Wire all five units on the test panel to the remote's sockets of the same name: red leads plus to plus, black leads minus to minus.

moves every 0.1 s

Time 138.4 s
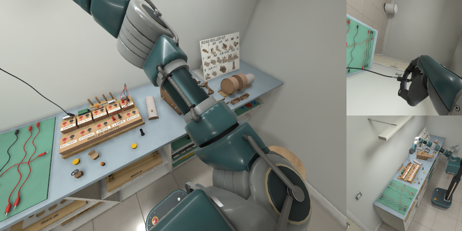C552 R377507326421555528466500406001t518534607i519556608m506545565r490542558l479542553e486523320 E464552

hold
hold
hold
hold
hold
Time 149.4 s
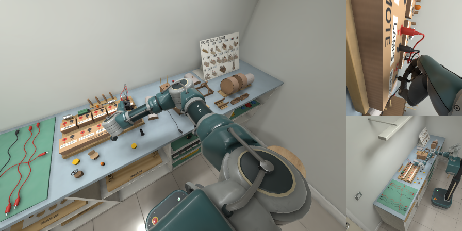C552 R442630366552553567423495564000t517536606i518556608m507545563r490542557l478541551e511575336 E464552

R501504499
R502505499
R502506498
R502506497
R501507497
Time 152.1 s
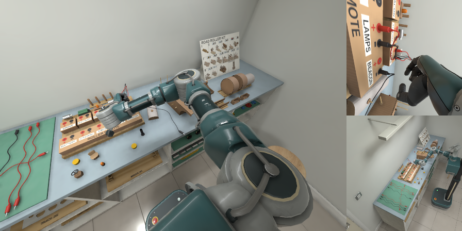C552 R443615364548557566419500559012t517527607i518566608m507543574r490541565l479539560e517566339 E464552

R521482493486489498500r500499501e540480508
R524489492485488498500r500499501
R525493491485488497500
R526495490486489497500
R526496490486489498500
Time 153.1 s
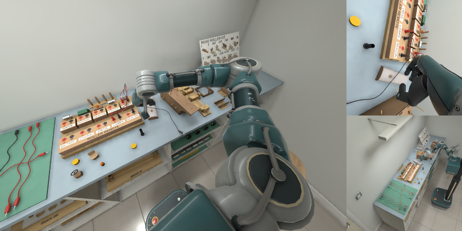C552 R469609354529585544404527511012t517527607i518566608m507543574r490540566l479539560e560556337 E464552

R528498490486488498500
R528499490485489497500
R527499491485489497500
R527501492486489497500
R526503492486489497500
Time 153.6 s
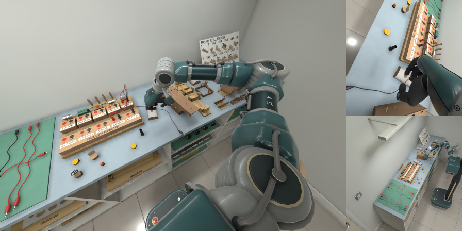C552 R483609349525593529406530485012t517527607i518566608m507543574r490540566l479539560e574555330 E464552

R524504492485489497500
R522506492485489498500
R521509493486488498500
R519512494486488497500e502501499
R516515494485489497500
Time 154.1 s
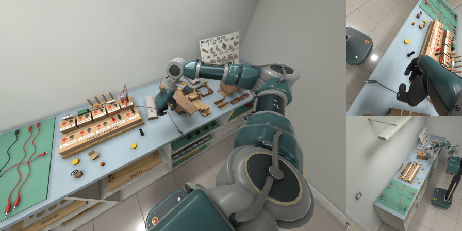C552 R496614345525597507414525455012t517527607i518566608m507543574r490540566l479539560e579556328 E464552

R513517495485489498500
R512521496486488498500
R510524497486488497500
R508527497486489497500
R507528497486489497500
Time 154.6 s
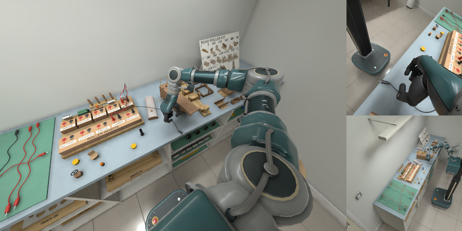C552 R502626343530594486427513432012t517527607i518566608m507543574r490540566l479539560e573561331 E464552

R507529498486488498500
R506528498487489498500
R504525498491492498500e479512507
R502521498495495499500
R501511498
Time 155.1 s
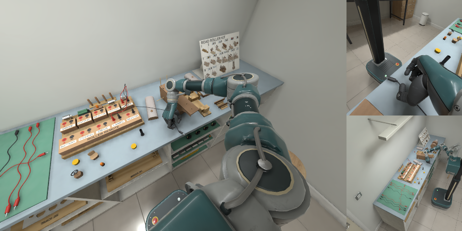C552 R506640342536589473440500420012t517527607i518566608m507543574r490540566l479539560e562568334 E464552

R501504498
hold
hold
R503503495
R506508490500499500500
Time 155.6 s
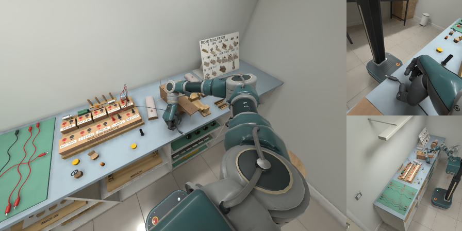C552 R506642341536589473440500420012t517527607i518566608m507543574r490540566l479539560e563569334 E464552

R509512487
R509513487
R507512490
R504510494
R501510496
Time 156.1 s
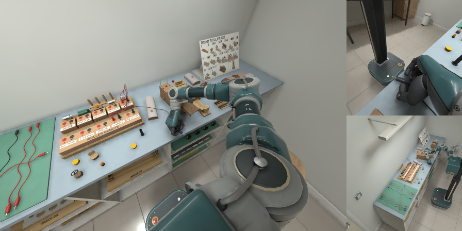C552 R510648336536589473441500419012t517527607i518566608m507543574r490540566l479539560e565571333 E464552

R500509498
R500505499
R501504498t499500500
hold
Rt498500501
Rt499502501i500498501
Rt499505501i500496501
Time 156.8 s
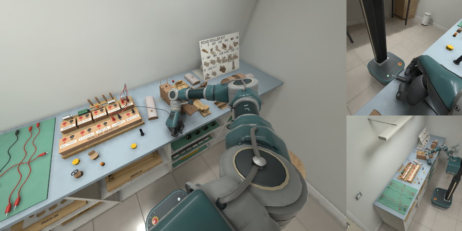C552 R510650336536589473441500419011t519528606i518565607m507543574r490540566l479539560e565572333 E464552

hold
Ri500496500
Ri500496500
Ri500496501
Rt498502500i500496501
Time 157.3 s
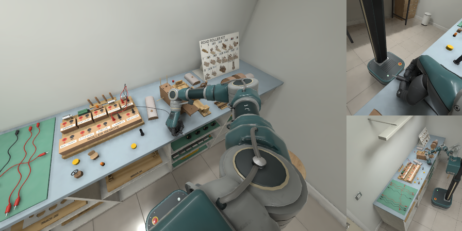C552 R510650336536589473441500419004t519532606i518560607m507543574r490540566l479539560e565572333 E464552

Rt498503500i500496501
R501503498500499499500t499504500i501496500
Rt499499500i500500501
Rt499501499i500498499m500500499r500500499l500500499
Rt499504498i500496498m500500497r500500497l500500497
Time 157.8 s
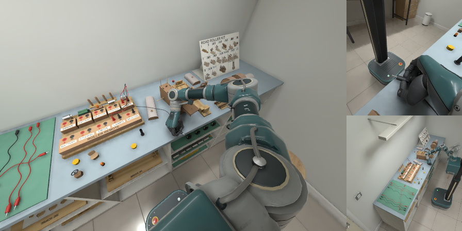C552 R510650336537589474442500419001t518534605i519557607m507543574r490540565l479539559e565572333 E464552

Rt500507497i501494497l501500497
Rm500500497r500500497
Rt500507498i501494498m500500497r500500497l501501497
Rm500500497
Rm500500497r500500497l500500498
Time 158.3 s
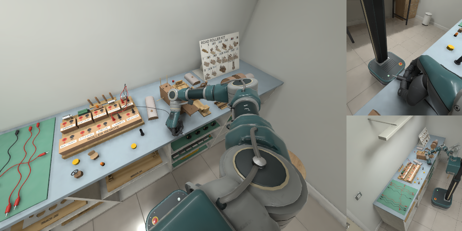C552 R510650336537589474442500419000t519535605i519556606m507543569r490540561l479540555e565572333 E464552

Rm500500497r500500497l500500498
R501496499
R500490499m500500497r499501498l500501498
R496483500502501501500t500505498m500500497
R492477501504502502500t500503499i500497499m500501498
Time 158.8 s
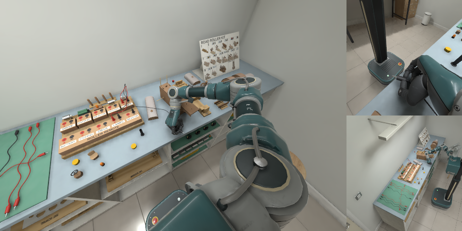C552 R509645336536590475441501419000t518535606i519557607m507543564r490541557l479541552e566570332 E464552

R486468505506504503500t500502499r500502499l500501499e507483500
R480461508508506504500r500502500l500501500
R475455509510507505500m500500501
R474453510512507505500r500500501l500500501
R474452510512507505500
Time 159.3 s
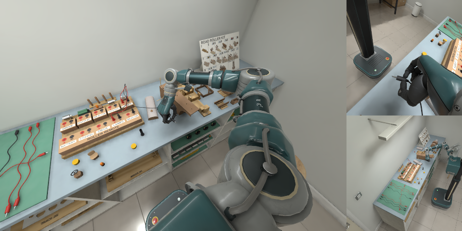C552 R497623342526596488432510428001t518534606i518557608m507544564r490542558l478542552e569562332 E464552

R474453510512507505500
R473453510511507505500e496484503
R473453510511506505500e494482504
R473453510512506505500
R473453510512507506500
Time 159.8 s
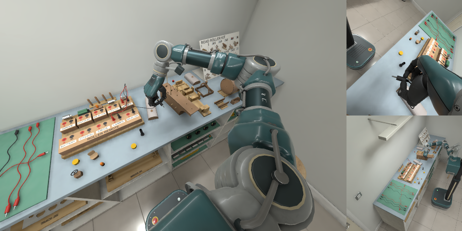C552 R483598349517598507422517440001t518534606i518557608m507544564r490542558l478542552e567553334 E464552

R471455511512507506500
R469457512512507505500
R465460513512507505500
R463463515512507506500e477482506
R461466516512507506500t501503498
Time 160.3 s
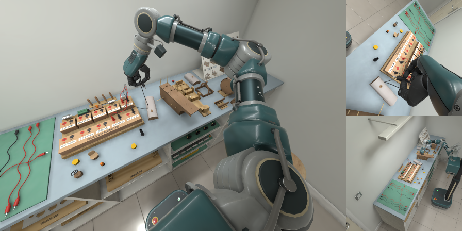C552 R464576358508596526413520455001t518534606i518557608m507544564r490542558l478542552e556544338 E464552

R460468516513507505500t501504498i501496498
R459470516513507505500t501505498m500501499r500501499l501500499
R457471516512507506500i501495497
R455475514512507506500t501506498i501494497r500501498l500500499
R451480511513507506500t501507497i501493496m500500499e464485499
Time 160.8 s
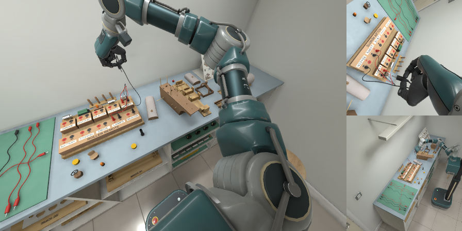C552 R441561368504589546406519471001t518535606i519556607m507545564r490543556l478542551e538536339 E464552

R448488507514507506500
R446495504514507506500t501508497
R445502501513507506500i501493497
R444506499513507506500
R445511498513507506500e455501490
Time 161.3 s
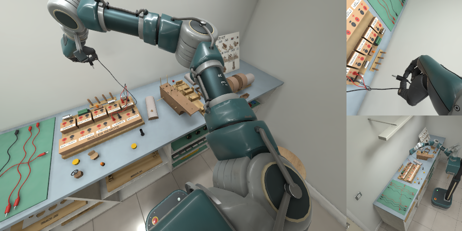C552 R412559371503576564402514489000t519535606i519556608m507545563r490543556l478542551e516532337 E464552

R447516497512506506500e455503488
R455527497512506505500
R464540498511506505500
R477551499509504504500
R488556499507503503500
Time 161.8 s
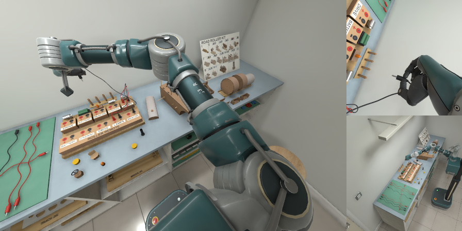C552 R393578371505564577400507501000t519535606i518556608m507545563r490543556l478542551e497539332 E464552

R494558498506503503500
R496558497506503503500t501505498i501495497e489532498
R496557497505502502500t501503499i501496498
R496556498505502502500m500500501r500499501
R496554498505503502500t500503498m500500502l501500501
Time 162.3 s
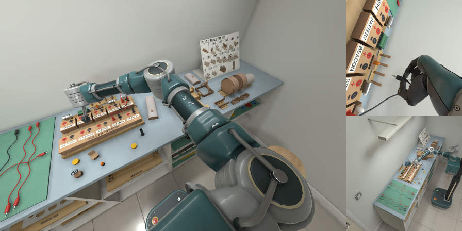C552 R390608371507556582400502507001t519535607i519556608m507545563r490543556l478542551e492556331 E464552

R497549498505503502500t500504498e486531489
R498537498r500500501
R500525498
R500513498t500503498
R500504499
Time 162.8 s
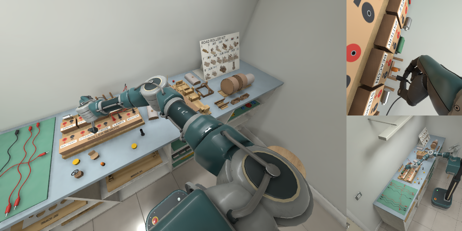C552 R389623371508554584400501509001t519534606i519556608m507545565r490542558l479542552e488568327 E464552

R500500499501500500500
hold
hold
R502504500500500502500
R503509501499500504500
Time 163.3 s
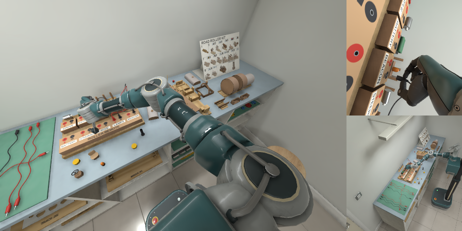C552 R390625371507553584400499509001t519534606i519556608m507545565r490542558l479542552e488568327 E464552

R503509501
R501506500500500502500
R500505498
R500504498
hold
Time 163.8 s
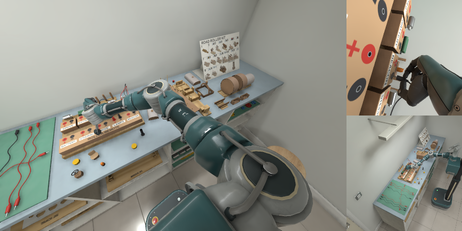C552 R390628372505554584400496509001t519534606i519556608m507545565r490542558l479542552e489571327 E464552

R500501499
hold
hold
R499501497t501506498i501495497m500499501l500499501
R499502496t502511495i502490494r500500501
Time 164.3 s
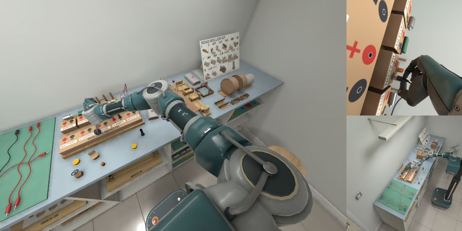C552 R390628371505554584400496509001t518535606i519556608m507544565r490542558l478541553e489572327 E464552

R500503495t502517491i503485490
R501504495t503521487i504481486m500500499r500500499l500501499
R501505496t504523485i504479484m500501498
Rr499501498
R500505498l500500499
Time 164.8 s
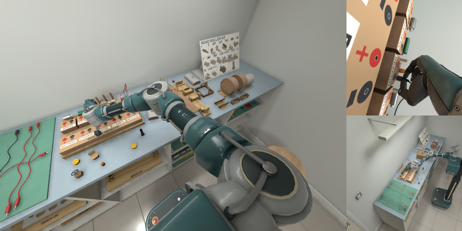C552 R390630371505554584400496509000t518536606i519556608m507545564r490543557l478542552e489573327 E464552

R501504499m500500499
R502505498
R502506497
R502507496
R501508496
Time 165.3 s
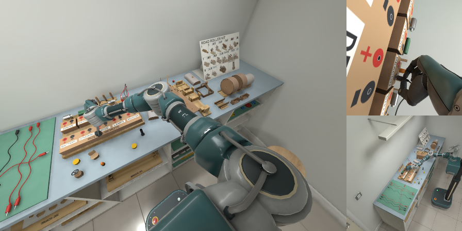C552 R391630371505554584401495509000t518536606i518557608m507545563r489543556l478541551e489573327 E464552

R501509497
R500509497
R500509498
R500510499
R501508499
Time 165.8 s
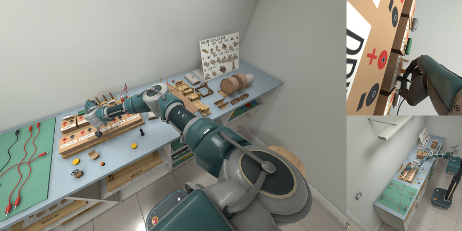C552 R390631371505554584401496509000t517536606i518557608m507545563r489543556l478541551e488574327 E464552

R502509499
hold
R501508498
R500504498
R500500498e497497500
R500499498
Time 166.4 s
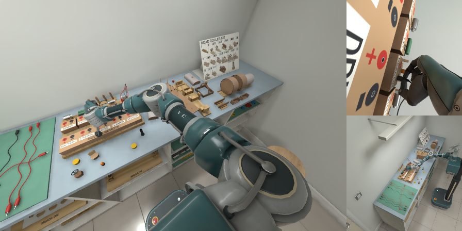C552 R390631371505554584400496509000t517536606i518557608m507545563r489543556l478541551e488574326 E464552

hold
hold
R500500498t503512494i503488493
Rt499500500i500499500
Rt500499500i500501500
R500498498t500498500i500502500
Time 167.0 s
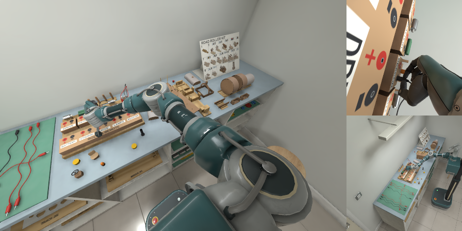C552 R390631370505554584400496509001t517534607i518557608m507545563r489543556l478541551e489573326 E464552

R500491498t501498500i500502500
R500481497t500497500i500503500
R500472495t500493501i499508499m500499504r500498503l501498502
R499467493498501500500t500495500m500498507r500499503l501498503
R498465487493502502500i499504500m500498507r500498507l501499505e501478505
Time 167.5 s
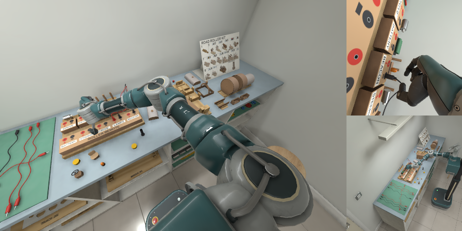C552 R390621368506555583401496509011t518528607i518565607m507543567r490542559l478540553e490568329 E464552

R497465481487504505500m499500506l500499504
R495473473483505506500m499501504r500500503
R494484467482505506500m500501503r500500502l500500502
R493492463482504506500r500500502l501500502
R493495462483504506500m500500501
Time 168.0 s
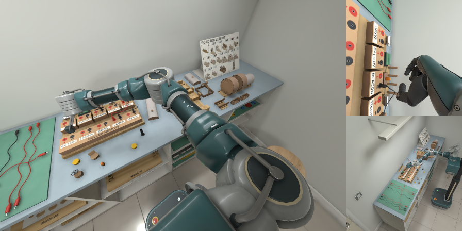C552 R388610353504577563402490519012t518527606i517566608m506544574r490541565l478539558e491561330 E464552

R494497461483505506500r500500501l501500501e496502497
R494498461482505506500
R493498461482505506500
R493499461482505506500
R494499461482505506500
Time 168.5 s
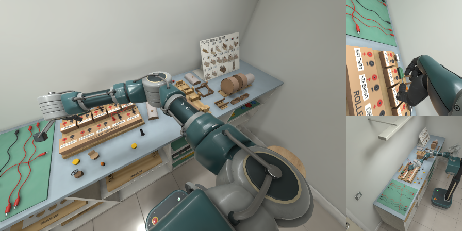C552 R384609332498594534406487532012t518527606i517566608m506543574r490541566l479539559e488564328 E464552

R494499461482505506500
R494499461483505507500e495511495
R494500462482505507500e495511495
R494500462482504506500
R494503463482504506500
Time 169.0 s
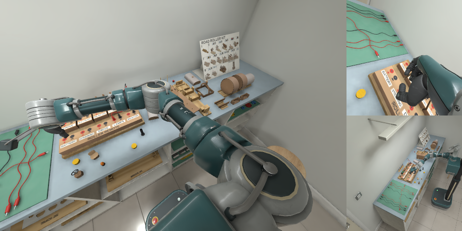C552 R380609311488599502411489544012t518527606i517566608m506543574r490541566l479539559e487570326 E464552

R495506466482504506500
R496511469482505506500
R497517474483505507500
R497524478483505507500
R498532484482505506500e511532492
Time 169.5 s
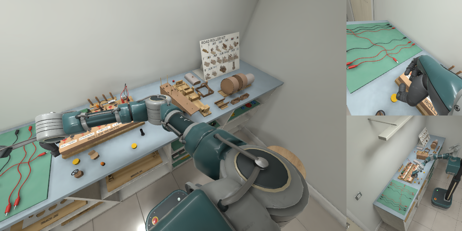C552 R378615295477594475416494554012t518527606i517566608m506543574r490541566l479539559e488584322 E464552

R499537489483504506500e513531492
R500533494488503505500
R500525496493502503500
R500513497
hold
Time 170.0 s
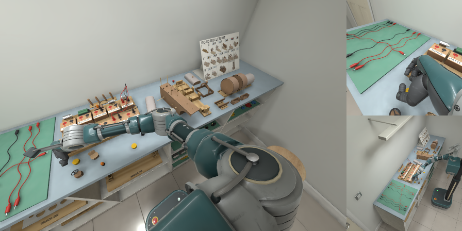C552 R377631290468584456420500559012t518527606i517566608m506543574r490541566l479539559e493596318 E464552

hold
hold
B500502500
B501507500
B502515500
B503524500
